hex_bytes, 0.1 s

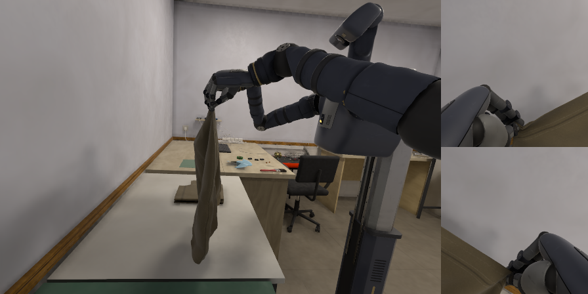R -35 1 931, -41 90 -13, -90 -43 -9, 0, tips 14 44 125, 21 52 126, 3 50 125, -12 47 122, -27 49 110. L -15 -1 606, -37 82 43, 91 42 -3, 0, tips 12 -51 120, 22 -55 126, 4 -57 127, -13 -47 122, -28 -49 109. Base. Camera 532, 1 20 98, 100 -6 0

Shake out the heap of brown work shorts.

800800800800800800FFF800800800800800800800800800800800800800800800800800800800800800FFF800800800800800800800800800800800800800800800800800800
